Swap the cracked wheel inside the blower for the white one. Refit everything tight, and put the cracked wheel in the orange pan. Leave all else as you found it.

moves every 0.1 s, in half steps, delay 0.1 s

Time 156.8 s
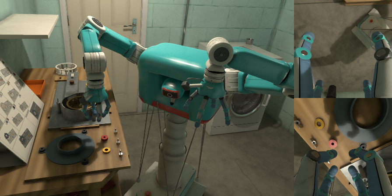C528 R458619439500600500453500588034t500476623i524500623m500524623r476500623e442555509 L555597412500600501417500556126t500573623i573500623m500427623r427500623e624565411

R450484587
R450492587
R448496588e463494587
R448498588e467498588
R452502587500498500500e469506587
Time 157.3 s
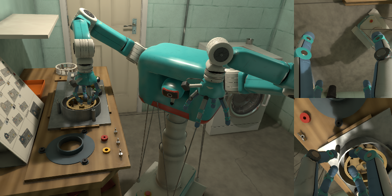C528 R444616463500600500453500588035t500476623i524500623m500524623r476500623e430551532 L555598412500600501417500556126t500573623i573500623m500427623r427500623e624565411

R454512580e473514580
R466530557
R481540533
R494526514
hold
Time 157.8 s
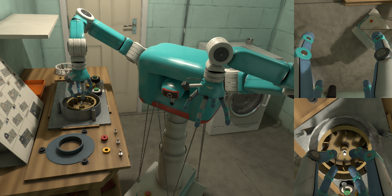C528 R434621480500600499452501588035t500476623i524500623m500524623r476500623e423555550 L555597413500600500417500556126t500573623i573500623m500427623r427500623e624565411

hold
hold
hold
Re493514498
Re484530501
R500498500e481536500
